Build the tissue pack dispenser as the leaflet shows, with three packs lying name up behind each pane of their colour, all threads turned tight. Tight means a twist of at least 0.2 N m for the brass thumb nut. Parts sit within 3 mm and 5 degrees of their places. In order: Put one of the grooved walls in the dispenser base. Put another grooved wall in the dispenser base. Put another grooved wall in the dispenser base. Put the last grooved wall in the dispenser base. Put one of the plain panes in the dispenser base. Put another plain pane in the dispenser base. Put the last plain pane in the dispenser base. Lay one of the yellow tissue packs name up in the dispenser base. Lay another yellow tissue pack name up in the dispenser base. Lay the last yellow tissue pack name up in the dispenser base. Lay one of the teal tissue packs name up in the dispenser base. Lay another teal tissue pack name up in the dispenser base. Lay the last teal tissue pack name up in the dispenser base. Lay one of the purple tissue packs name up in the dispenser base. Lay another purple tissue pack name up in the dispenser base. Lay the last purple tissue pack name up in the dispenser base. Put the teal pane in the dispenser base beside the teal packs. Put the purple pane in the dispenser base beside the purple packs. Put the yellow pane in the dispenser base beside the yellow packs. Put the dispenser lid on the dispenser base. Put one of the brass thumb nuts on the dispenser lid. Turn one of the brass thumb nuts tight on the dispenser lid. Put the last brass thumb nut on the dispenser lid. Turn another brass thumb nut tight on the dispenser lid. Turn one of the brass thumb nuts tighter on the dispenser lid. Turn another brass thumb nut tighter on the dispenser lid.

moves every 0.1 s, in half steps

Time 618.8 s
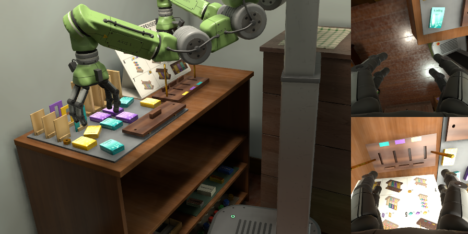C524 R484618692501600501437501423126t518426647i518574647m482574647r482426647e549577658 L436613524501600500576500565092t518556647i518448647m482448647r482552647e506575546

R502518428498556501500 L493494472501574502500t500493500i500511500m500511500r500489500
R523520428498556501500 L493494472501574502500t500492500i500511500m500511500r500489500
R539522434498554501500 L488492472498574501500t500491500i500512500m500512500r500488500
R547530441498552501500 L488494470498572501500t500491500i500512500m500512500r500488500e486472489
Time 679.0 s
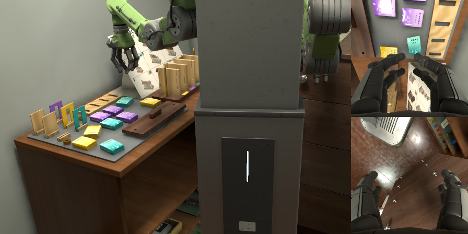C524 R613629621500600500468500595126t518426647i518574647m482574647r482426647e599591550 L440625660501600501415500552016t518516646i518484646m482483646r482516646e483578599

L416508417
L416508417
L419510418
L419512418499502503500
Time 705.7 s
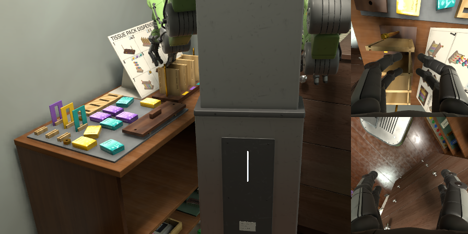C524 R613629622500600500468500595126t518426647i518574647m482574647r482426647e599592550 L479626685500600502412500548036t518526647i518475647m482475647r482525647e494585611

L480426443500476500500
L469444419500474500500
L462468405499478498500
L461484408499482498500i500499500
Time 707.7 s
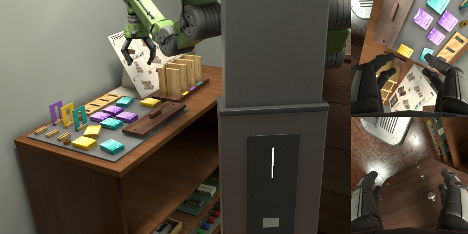C524 R607629637500600499450500587126t518426647i518574647m482574647r482426647e606592565 L457613646500600502400499506060t518538647i518462647m482462647r482538647e495580585

B503495516
hold
hold
hold
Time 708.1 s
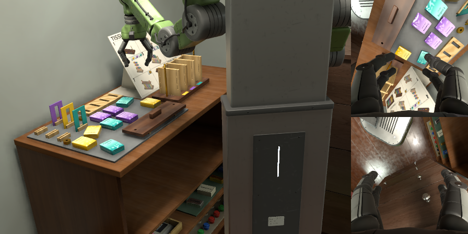C524 R605629639500600500448500585126t518426647i518574647m482574647r482426647e607592566 L455613644500600502400500503060t518538647i518462647m482462647r482538647e495580584

hold
hold
L494506492
L479518479500502500500e499506489
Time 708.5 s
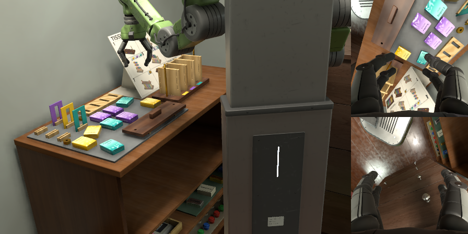C524 R605629639500600500448500585126t518426647i518574647m482574647r482426647e607592567 L455613644500600502400500503060t518538647i518462647m482462647r482538647e495580584

L455534460502506499500e496508479
L439546445502508499500e497510472
L434552430e500514469
L438552419503502501500
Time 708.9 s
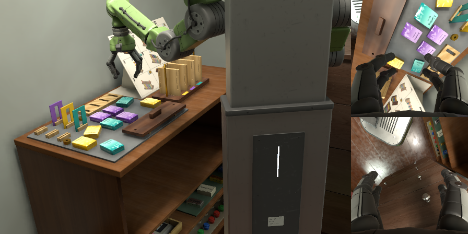C524 R605629639500600500448500585126t518426647i518574647m482574647r482426647e607592567 L443623633501600503400501508060t518538647i518462647m482462647r482538647e494582579

L446552413503498501500
L453552410501494502500
L453554410501494502500
L449556411501496502500
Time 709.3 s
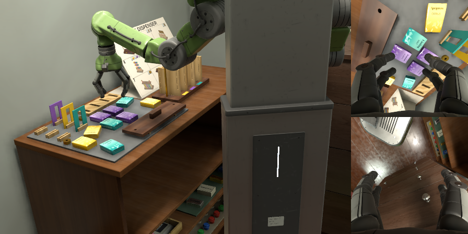C524 R605629639500600500448500585126t518426647i518574647m482574647r482426647e607592567 L432634615501600505400501505060t518538647i518462647m482462647r482538647e496587572

L444558414
L444560418
L446558422
L450554427
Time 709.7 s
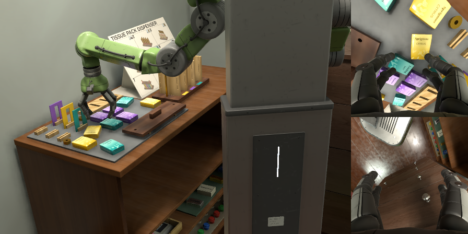C524 R605629639500600500448500585126t518426647i518574647m482574647r482426647e607592567 L421647598501600505400501504060t518538647i518462647m482462647r482538647e493591569

L463538443
L477524462501502502500
L489510483
hold
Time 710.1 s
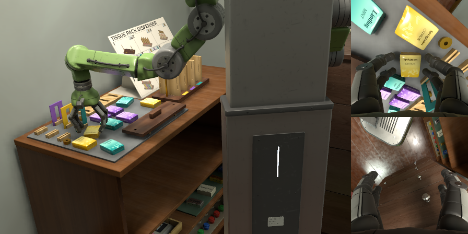C524 R604629639500600500448500585126t518426647i518574647m482574647r482426647e607592567 L415653589501600506400500505060t518538647i518462647m482462647r482538647e490592568

hold
L502498499
L501500497
L501510497498498501500
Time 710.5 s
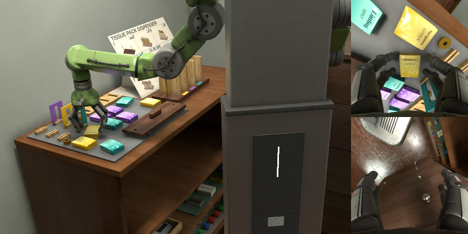C524 R605629639500600500448500585126t518426647i518574647m482574647r482426647e607592567 L415653589500600506400500505060t518538647i518462647m482462647r482538647e490592568

L500522500
L501530502
L500528500
L502518499
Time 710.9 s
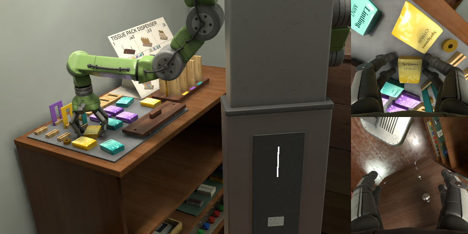C524 R605629639500600500448500585126t518426647i518574647m482574647r482426647e607592567 L415659589500600505400500504060t518538647i518462647m482462647r482538647e489593569

hold
hold
hold
L501498497t500494500i500506500m500506500r500494500
Lt500489500i500510500m500511500r500490500
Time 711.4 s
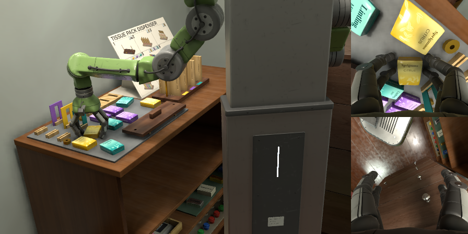C524 R605629639500600500448500585126t518426647i518574647m482574647r482426647e607592567 L415660589500600505400500504058t518537647i518463647m482463647r482537647e490593569

Lt500496499i500506499m500506499r500494499
Lt500499500i500501500m500501500r500499500
Lt500497500i500503500m500503500r500496500
Li500505499m500506499r500494499
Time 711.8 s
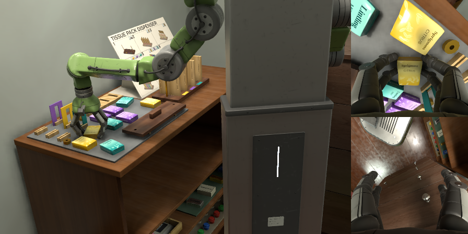C524 R605629639500600500448500585126t518426647i518574647m482574647r482426647e607592567 L414660589500600505400500504046t518531647i518469646m482468647r482532647e490593569

L502490499t500495499i500506499m500507499
L502476499t500496499i500505499m500507499r500494499
L509456509500496500500
L521438528500492500500t500497500i500503500m500505499
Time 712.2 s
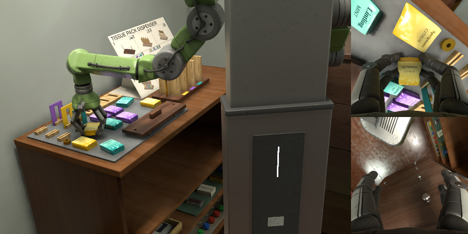C524 R604629639500600500448500585126t518426647i518574647m482574647r482426647e607592567 L415655590500600505400499503035t518526646i518474646m482473646r482527646e490592569

L537436551502486499500i500503500r500496499
L549444572502478499500i500502500
L557456583502474499500m500503500r500497500
L560466589502474499500
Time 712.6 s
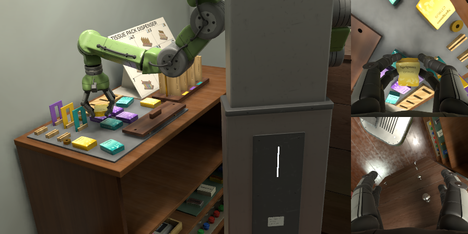C524 R605629639500600500448500585126t518426647i518574647m482574647r482426647e607592567 L422644601499600505400499491032t518524646i518477646m482474646r482526646e495591570

L561470590502474499500i500499500m500502500r500498500
L562472590502474499500
L564472589502474499500
L564470589502474499500i500500501
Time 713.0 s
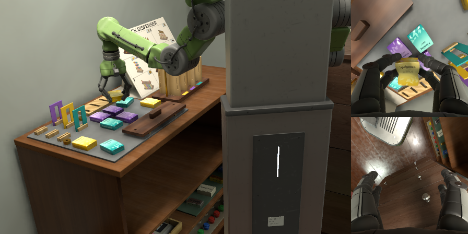C524 R605629639500600500448500585126t518426647i518574647m482574647r482426647e607592567 L435638621497600505404499473032t518524646i518476646m482474647r482526646e497591573

L565464586504474498500r500499500
L565456582504474498500
L565452577502474499500
L568448573502476499500
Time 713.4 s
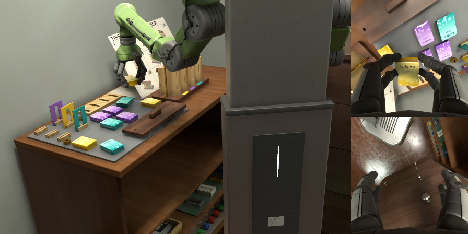C524 R605629639500600500448500585126t518426647i518574647m482574647r482426647e607592567 L450629641496600505412499453032t518524646i518476647m482474647r482527647e497589579

L574446568502476499500
L579448561503476501500
Re500502500 L584454557503474501500e514474529
L590462551502474499500
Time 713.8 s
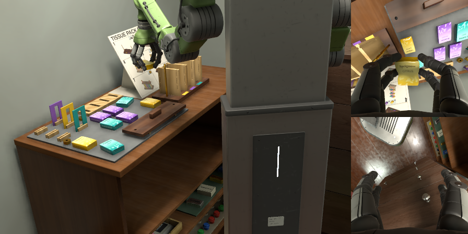C524 R605629639500600500448500585126t518426647i518574647m482574647r482426647e607592567 L466619655494600505422499437032t518524646i518476647m482474647r482527647e499585586

L597472548502474499500
L602482543502472499500
L603492540502472499500
L604502538502472499500
